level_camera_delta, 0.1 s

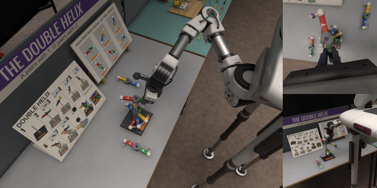R 12 818 519, -31 95 5, 14 0 99, 15. Base. Camera 1803, 0 83 56, 100 0 0

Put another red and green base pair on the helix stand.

R500508501500500500485 B500500500
